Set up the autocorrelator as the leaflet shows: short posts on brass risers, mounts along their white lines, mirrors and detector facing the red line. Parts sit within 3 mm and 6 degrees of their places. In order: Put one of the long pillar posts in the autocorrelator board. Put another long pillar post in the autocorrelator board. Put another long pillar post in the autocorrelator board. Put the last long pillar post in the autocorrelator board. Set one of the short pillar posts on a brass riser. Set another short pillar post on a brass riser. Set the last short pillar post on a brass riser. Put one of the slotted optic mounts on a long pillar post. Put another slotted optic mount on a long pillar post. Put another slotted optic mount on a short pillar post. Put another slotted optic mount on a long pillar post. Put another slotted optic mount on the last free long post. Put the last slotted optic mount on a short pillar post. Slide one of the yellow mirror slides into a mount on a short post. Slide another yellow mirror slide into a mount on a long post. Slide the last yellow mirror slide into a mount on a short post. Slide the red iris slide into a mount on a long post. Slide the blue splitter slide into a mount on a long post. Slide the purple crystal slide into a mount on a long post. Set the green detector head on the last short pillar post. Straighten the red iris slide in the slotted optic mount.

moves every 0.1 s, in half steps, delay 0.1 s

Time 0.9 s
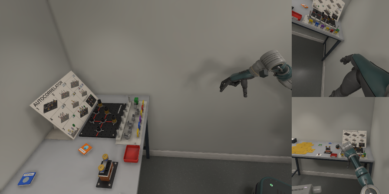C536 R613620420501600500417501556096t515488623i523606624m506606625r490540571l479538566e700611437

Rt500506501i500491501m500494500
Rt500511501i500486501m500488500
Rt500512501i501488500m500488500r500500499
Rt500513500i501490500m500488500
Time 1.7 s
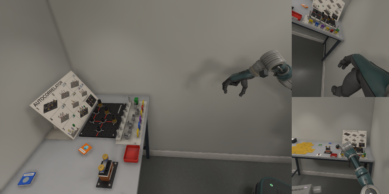C536 R613620420501600500417501556058t515510624i524581626m506584625r490540566l479539560e700611437

R502498496t500510500i500489500m500488500
R501498494t500509500i500494500m500495500
Rt500503500i500497500m500495500
Rt500503500
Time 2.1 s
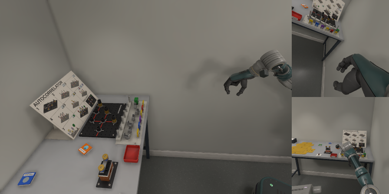C536 R613620419501600500417501556031t515524624i524568626m506570625r490540566l479539560e700610437

Rt500502499i500497499m500497499
Rt501510498i499495499m500495499r500500498l500501498
Rt500502500i500499500m500499500r499500500l501500500
R502496498t500505499i500498499m500498499r500500499l500500499
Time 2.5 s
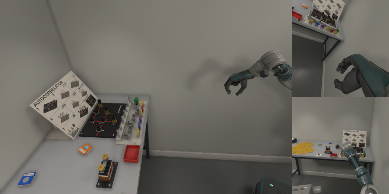C536 R613620419501600500417501556020t516530623i523564625m506565625r490540565l478539559e700610437

R502488498t499496501i500503500m500502500r500500501l500500501e498490498
R502480496e498480498
R500472496i500503501m500502501e498472500
R500468498e498468500
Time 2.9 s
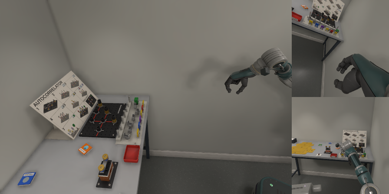C536 R613617419501600500417501556025t515527624i523567625m506567625r490540566l478539560e700608437

R500460498e498462498
R502454498e498458496
R502446496e497454492
R502450496e497456494
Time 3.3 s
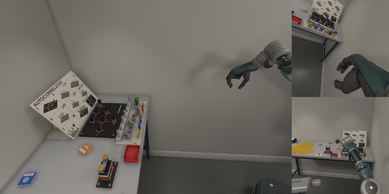C536 R613608419501600500417501556026t515526624i523567625m506567625r490540566l478539560e700600436

R502456496e498460498
R502460498e498462500
R500460498e498462500
R500458498e498460498
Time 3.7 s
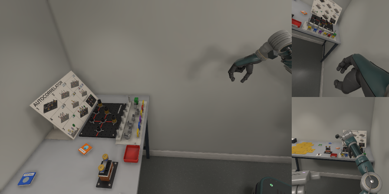C536 R613600419501600500417501556026t515526624i523567625m506567625r490540566l478539560e700591436

R502460496e498460500
R502458496e498460500
R502456498e498458498
R502456498e498460498
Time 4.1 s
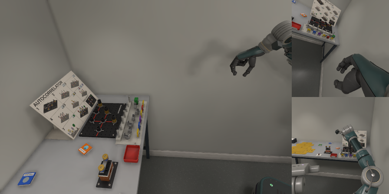C536 R613591419501600500417501556026t515526624i523567625m506567625r490540566l478539560e700582436

R502458498e498460498
R500460496e498460498
R500460496e498460500
R502456496e498458498
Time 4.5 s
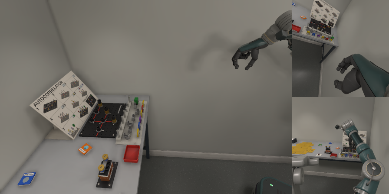C536 R613581419501600500417501556026t515526624i523567625m506567625r490540566l478539560e700573435

R502460498e498462500
R502460498e498462500
R502460498e498462500
R502458496e498460498
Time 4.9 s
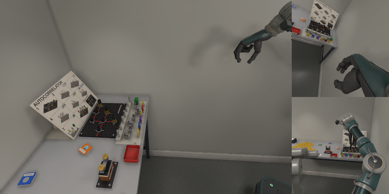C536 R613574419501600500417501556026t515526624i523567625m506567625r490540566l478539560e700565436

R502460496e498462498
R502460496e498462498
R502460498e498462498
R502460498e498462498
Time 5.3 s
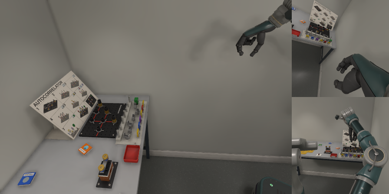C536 R613565419501600500417501556026t515526624i523567625m506567625r490540566l478539560e700557436

R502462496e496464498
R502462496e496464500
R500460496e496462498
R500458498e498460498
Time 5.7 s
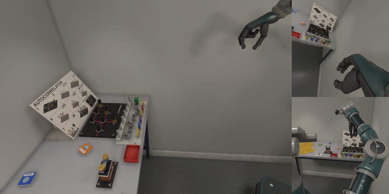C536 R613556419501600500417501556026t515526624i523567625m506567625r490540566l478539560e700549436

R502458496e498460498
R502460496e498460500
R502458496e498460500
R502458498e498460500
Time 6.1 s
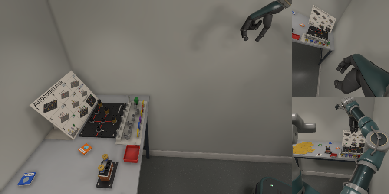C536 R613548419501600500417501556026t515526624i523567625m506567625r490540566l478539560e700540436

R502458498e498460498
R502460496e498460498
R502458496e498460498
R502460496e498462500
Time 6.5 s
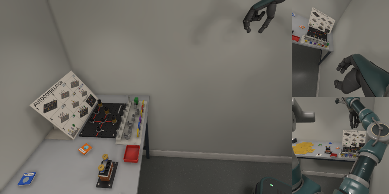C536 R613539419501600500417501556026t515526624i523567625m506567625r490540566l478539560e700531436

R502466496e496464502
R502474496e497470506
R500482498e498478504
R500488498e498488500
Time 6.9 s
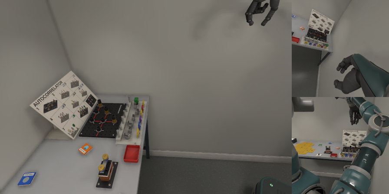C536 R613533419501600500417501556026t515526624i523567625m506567625r490540566l478539560e700523437

hold
hold
hold
hold
B503501501
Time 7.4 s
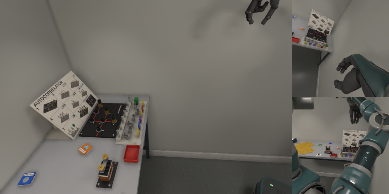C536 R613531419501600500417501556026t515526624i523567625m506567625r490540566l478539560e700522437

B506503503
B510504504
B513506506
B517507507
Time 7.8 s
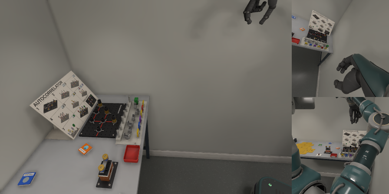C536 R610531419501600500417501555026t515526624i523567625m506567625r490540566l478539560e697522437

B521509509
B524511510
B527512512
B530513513
